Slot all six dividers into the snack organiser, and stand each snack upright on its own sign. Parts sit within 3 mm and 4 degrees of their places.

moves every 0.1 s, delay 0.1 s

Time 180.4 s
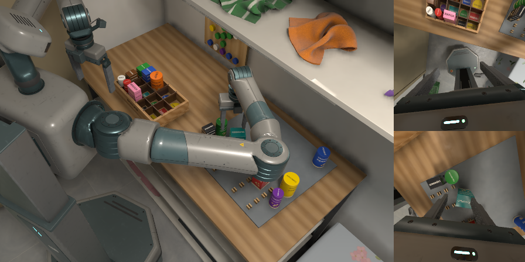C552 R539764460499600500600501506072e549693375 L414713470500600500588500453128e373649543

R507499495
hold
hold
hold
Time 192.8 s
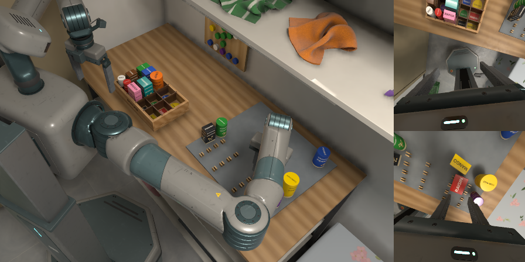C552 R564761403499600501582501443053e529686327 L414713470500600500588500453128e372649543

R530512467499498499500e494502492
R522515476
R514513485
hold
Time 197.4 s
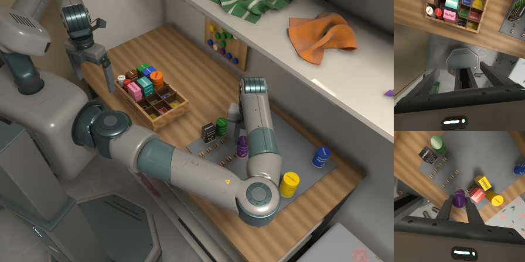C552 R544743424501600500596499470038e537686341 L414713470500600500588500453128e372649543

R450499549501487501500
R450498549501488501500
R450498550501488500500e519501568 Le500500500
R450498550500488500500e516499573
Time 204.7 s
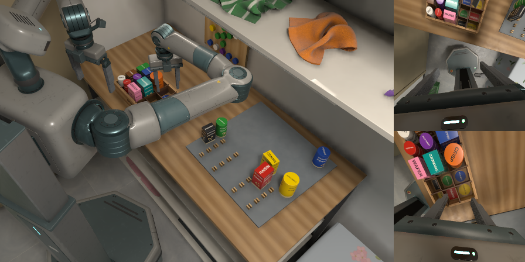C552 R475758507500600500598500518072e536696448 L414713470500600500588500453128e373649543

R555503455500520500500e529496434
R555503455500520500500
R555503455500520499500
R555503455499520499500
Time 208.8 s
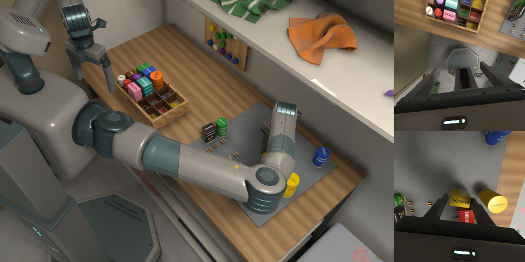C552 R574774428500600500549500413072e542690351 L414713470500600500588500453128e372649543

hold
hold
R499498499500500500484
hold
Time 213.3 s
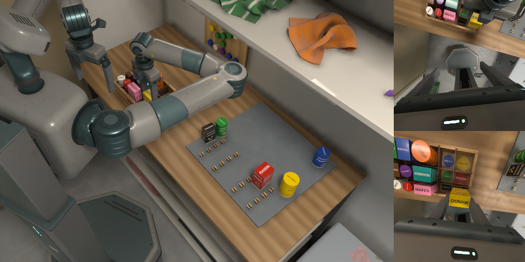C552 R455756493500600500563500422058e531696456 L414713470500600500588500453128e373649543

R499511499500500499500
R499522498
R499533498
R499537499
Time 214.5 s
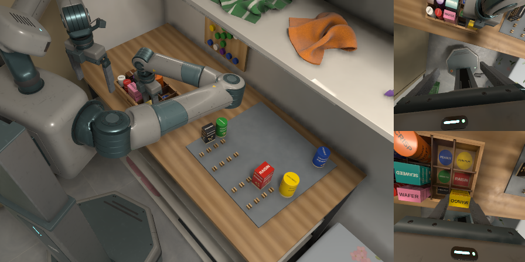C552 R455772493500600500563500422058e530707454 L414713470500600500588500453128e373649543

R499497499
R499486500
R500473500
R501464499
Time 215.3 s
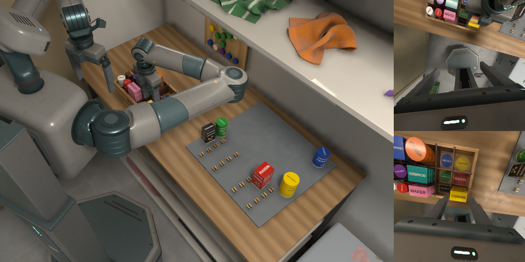C552 R457760492500600501563500422066e532698453 L413713470500600500588500453128e373649543

R557501476500504500500
R560506474500504500500
R560510474500504500500
R559512474500504499500e523500432
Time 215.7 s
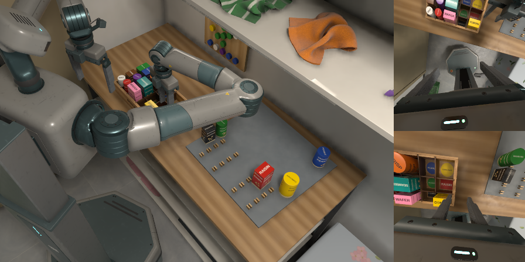C552 R472759486500600500560500420048e543698434 L414713470500600500588500453128e373649543

R559512475500504499500e518499434
R559512475500503499500e514498435
R557512475500503500500e510499437
R552511477500503500500e506498446
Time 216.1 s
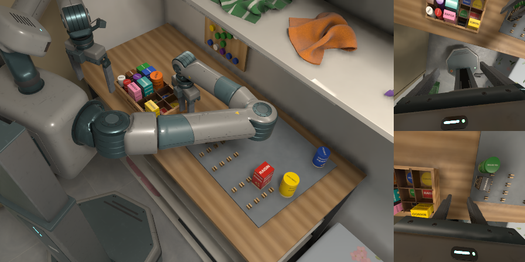C552 R495764476500600500556500417048e549698411 L414713470500600500588500453128e373649543

R545510480500503499500e503498457
R535507485500503499500
R526505489
R516503493
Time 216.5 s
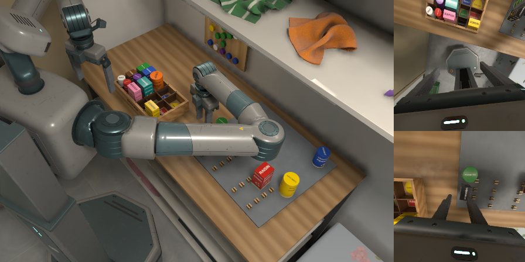C552 R510767469500600500553500415048e551697394 L414713469500600500588500453128e372649543

hold
hold
hold
hold
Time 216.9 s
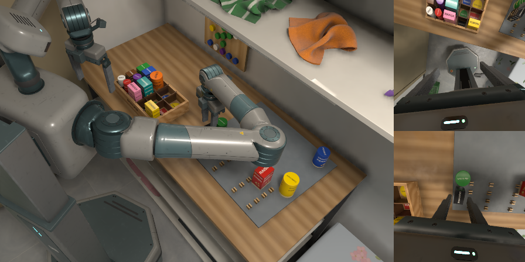C552 R516769467500600500552500415048e551697390 L414713470500600500588500453128e372649543

R498508500
R498518500
R498525500
R498524500
R499515500
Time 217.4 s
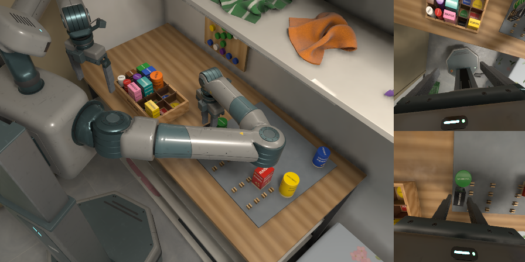C552 R516773467500600500552500415048e551699390 L414713470500600500588500453128e373649543

R499507499
hold
hold
hold
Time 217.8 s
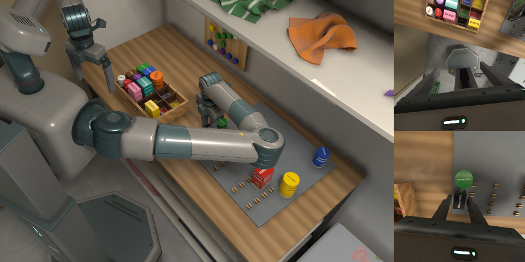C552 R516778467500600500552500415048e550701390 L414713470500600500588500453128e373649543

R499499500500500500483
hold
hold
R498499500500500500496
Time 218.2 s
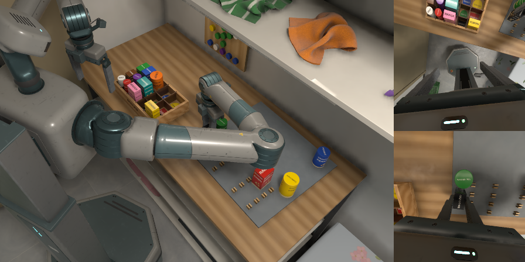C552 R516778467500600500552500415034e550701390 L414713470500600500588500453128e373649543

R497491501500499500500
R494478502500497500500
R487466506500492500500
R477460511500486500500
R469463515500480500500e500488532
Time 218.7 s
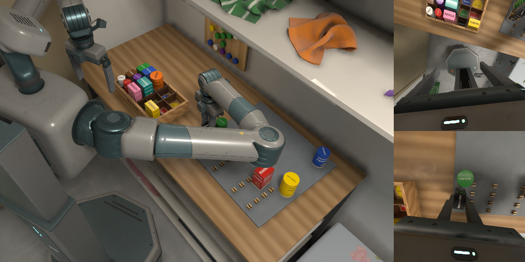C552 R514772468500600500555500416033e551699391 L414713470500600500588500453128e372649543

R465468518500477500500e498490539
R464474518499476500500e498491540
R464478518500476500500e495492542
R465481517500477500500
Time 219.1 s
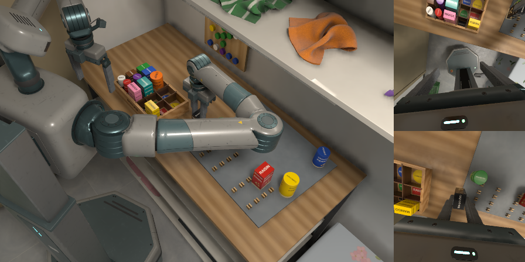C552 R504761474500600500574500432033e550695403 L414713470500600500588500453128e373649543

R464482518500477500500
R464483518500477500500
R464483518500476500500
R464483518500476500500
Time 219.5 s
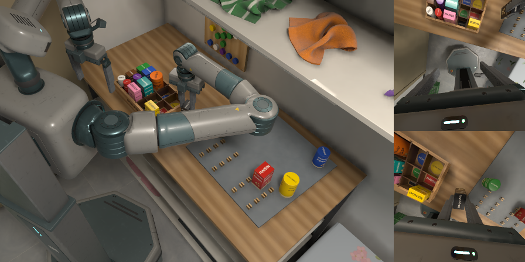C552 R494756479500600500588500452033e548693417 L414713470500600500588500453128e373649543

R464483518500476500500
R464483518500477500500
R464484518500477501500
R464486517500477501500
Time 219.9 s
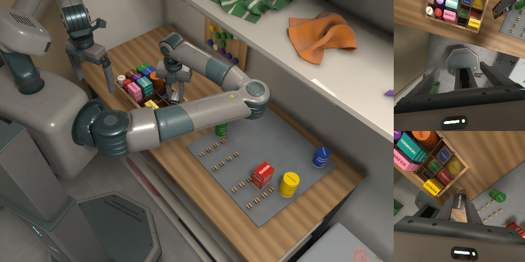C552 R481750486501600500598499481033e544691431 L414713470500600500588500453128e373649543

R465488517500477500500
R465491517501476500500e479492538
R464493518500476500500e478494538
R464496518500476500500
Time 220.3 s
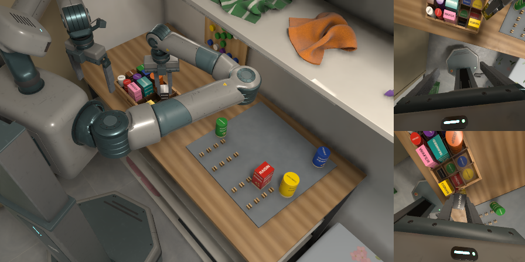C552 R470746493500600500600500508033e538689445 L414713470500600500588500453128e373649543

R464497518500477500500
R465499518501477500500
R465500517501477500500
R467500516501478501500
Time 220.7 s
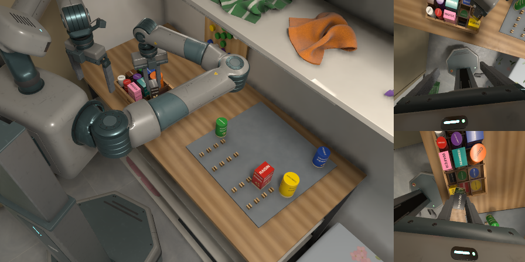C552 R459745498500600500595500532033e530688457 L414713470500600500588500453128e373649543

R470500514500480500500
R475500512500483500500
R480500509500487500500
R486500506501491500500
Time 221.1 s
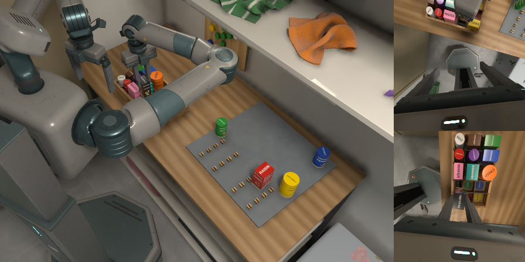C552 R449746504500600500584500555033e522688466 L413713470500600500588500453128e373649543

hold
hold
hold
hold
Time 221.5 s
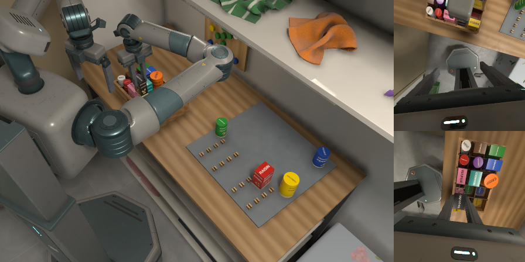C552 R445746506500600501578499563033e520689469 L413713470500600500588500453128e373649543

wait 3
R500499499
hold
hold
R500509499499500500500
R500520499
R500532499
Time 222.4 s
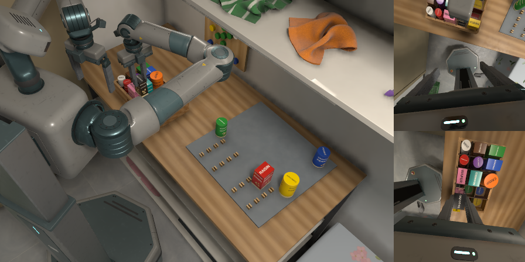C552 R445747506500600501578500563033e520689469 L413713470500600500588500453128e373649543

R499539499
R499543499
R499544499
R499542499
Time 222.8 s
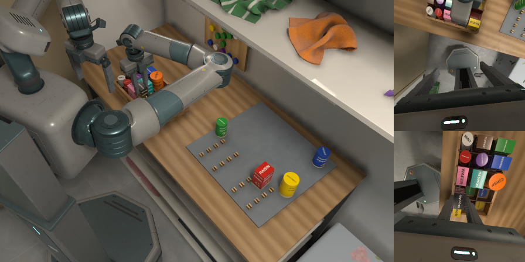C552 R445757506500600499578500563033e520697468 L413713470500600500588500453128e373649543

R499537499
R499529499
R500521499
R500512499
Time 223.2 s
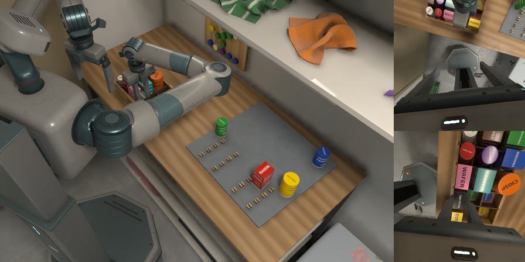C552 R445771506500600500578500563033e519706467 L413713470500600500588500453128e373649543

hold
hold
hold
R499499499500500500510
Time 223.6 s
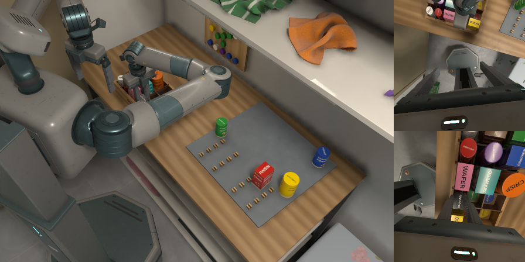C552 R445775506500600500578500563033e520708466 L413713470500600500588500453128e373649543

R499499499500500500508
hold
hold
R499491500e501492501
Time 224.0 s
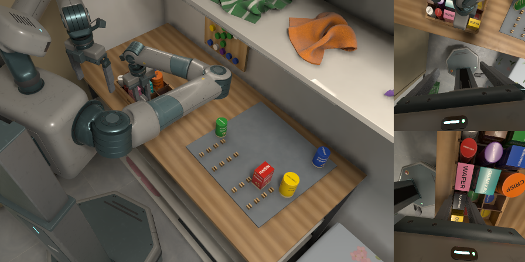C552 R445775506500600500578500563041e520708466 L413713470500600500588500453128e373649543

R499477500
R501464498
R504459495
R510463491
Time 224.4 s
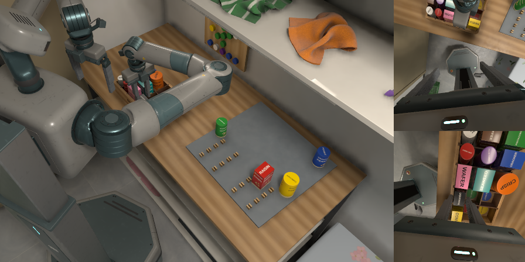C552 R445770506500600500578500563041e520704467 L413713470500600500588500453128e373649543

R518472486
R529483478500500500532
R540491469
R550496462
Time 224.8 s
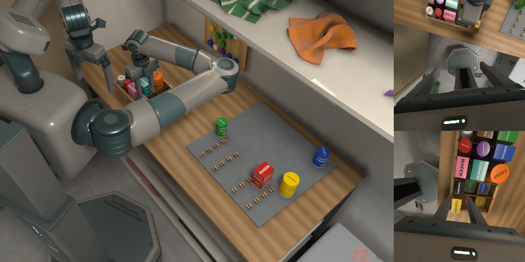C552 R452759501500600500578500563062e525697463 L413713470500600500588500453128e373649543

R555499458
R556500457e540498432
R556501457e536495429
R556502457499499499500
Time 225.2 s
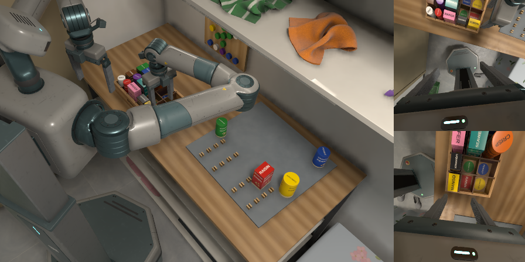C552 R470759487499600501578500563073e539697443 L414713470500600500588500453128e373649543

R556503457
R556503457
R556503457
R556503457
